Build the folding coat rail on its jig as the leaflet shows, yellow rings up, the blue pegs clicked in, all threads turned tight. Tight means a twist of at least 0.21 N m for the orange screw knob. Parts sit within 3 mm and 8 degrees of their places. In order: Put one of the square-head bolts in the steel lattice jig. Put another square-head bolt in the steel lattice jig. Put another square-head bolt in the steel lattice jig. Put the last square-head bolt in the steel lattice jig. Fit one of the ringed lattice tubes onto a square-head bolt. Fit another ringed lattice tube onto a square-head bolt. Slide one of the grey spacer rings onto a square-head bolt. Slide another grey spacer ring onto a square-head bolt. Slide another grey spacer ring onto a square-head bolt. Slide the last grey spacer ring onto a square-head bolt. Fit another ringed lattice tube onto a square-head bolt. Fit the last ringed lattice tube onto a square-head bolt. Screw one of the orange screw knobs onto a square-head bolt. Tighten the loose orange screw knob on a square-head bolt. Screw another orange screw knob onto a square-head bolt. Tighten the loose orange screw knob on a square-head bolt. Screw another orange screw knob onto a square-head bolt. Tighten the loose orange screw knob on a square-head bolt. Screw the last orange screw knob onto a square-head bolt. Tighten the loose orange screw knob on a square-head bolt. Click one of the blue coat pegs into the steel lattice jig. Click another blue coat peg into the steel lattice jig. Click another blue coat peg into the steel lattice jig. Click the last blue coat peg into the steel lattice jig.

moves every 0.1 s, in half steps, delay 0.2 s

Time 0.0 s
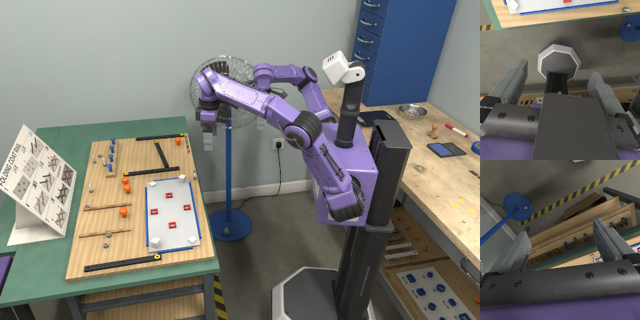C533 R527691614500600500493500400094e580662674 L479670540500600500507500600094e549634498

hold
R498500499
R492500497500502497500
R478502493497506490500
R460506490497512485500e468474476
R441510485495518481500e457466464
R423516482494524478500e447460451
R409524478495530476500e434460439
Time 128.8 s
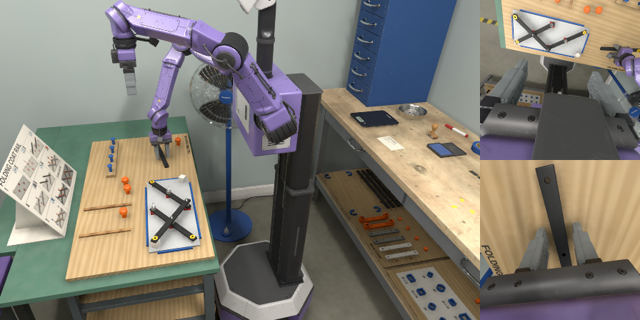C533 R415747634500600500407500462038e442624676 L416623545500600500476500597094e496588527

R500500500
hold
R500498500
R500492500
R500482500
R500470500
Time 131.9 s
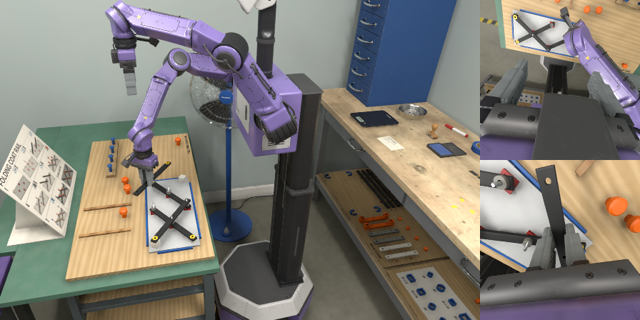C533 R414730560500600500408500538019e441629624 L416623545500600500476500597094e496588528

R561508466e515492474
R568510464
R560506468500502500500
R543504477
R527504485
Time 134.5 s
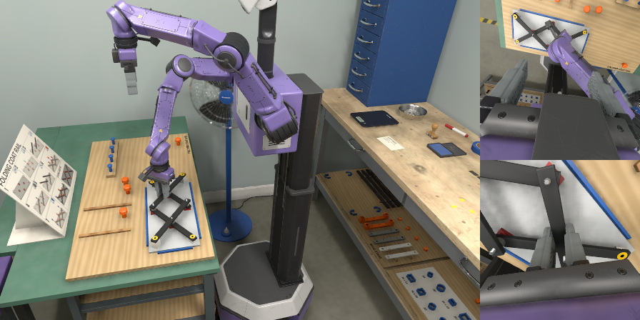C533 R430739552500600500408500539019e445632615 L417623545500600500476500597094e496588528

hold
hold
hold
R502496501
R500490500
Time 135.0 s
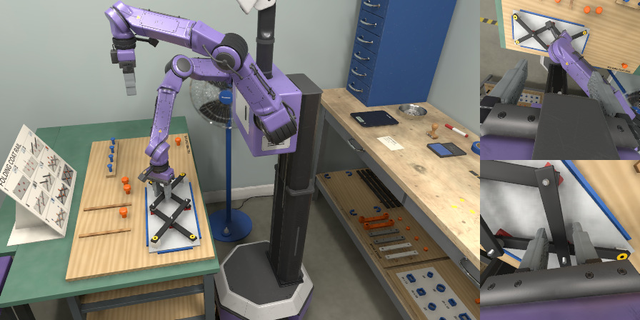C533 R430740552500600500408500539038e445632615 L416624545500600500476500597094e496588528

R500482500
R500468500
R498458503500496500506
R480450513500480500500e499470522
R458452528500460500500e492474534
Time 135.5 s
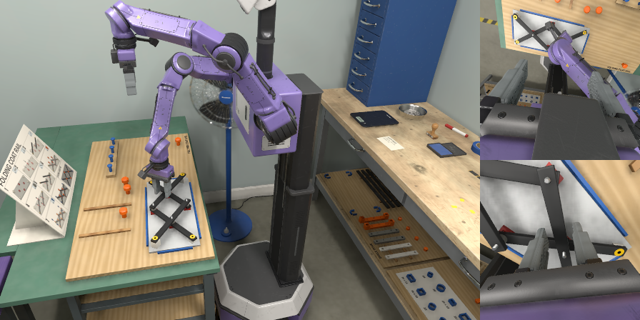C533 R430736552500600500408500539040e445630616 L416624545500600500476500597094e496588528

R425466548500438500500e481490548
R402482566501424498500
R386496576501414498500
R381500580500408500500
R381504580500404500500
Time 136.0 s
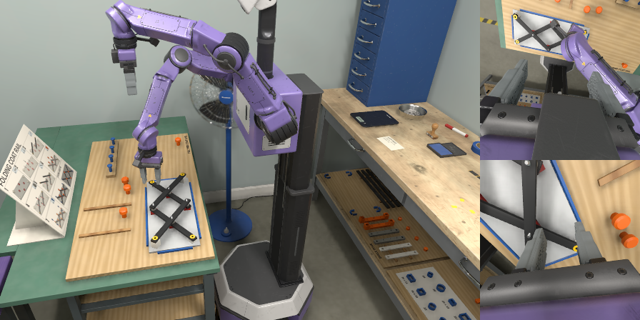C533 R416728561500600500400500500044e442626624 L417623545500600500476500597094e496588527

R386506576500402500500
R399516569500406500500
R417526555500412500500
R444538537500424503500
R467540520500436503500
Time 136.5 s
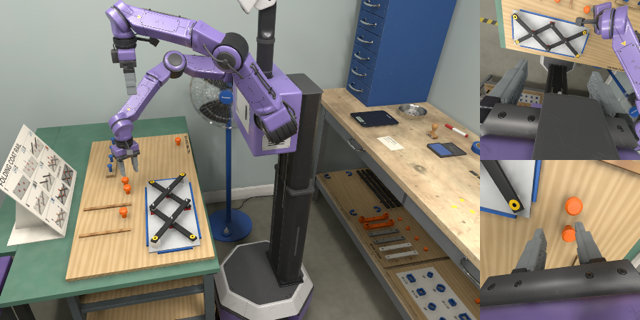C533 R390729577501600499426500433044e436635636 L416623545500600500476500597094e496588527

R487528507500460503500
hold
hold
hold
R500500500500500500500
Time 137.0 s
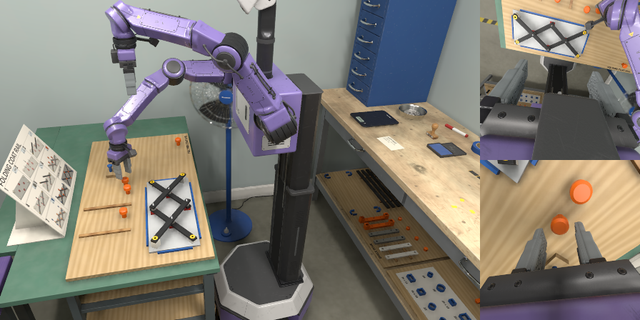C533 R384736581500600500454500411044e435643637 L416623545500600500476500597094e496588528

hold
hold
R503508500
R503518500
R503532500
R500538500
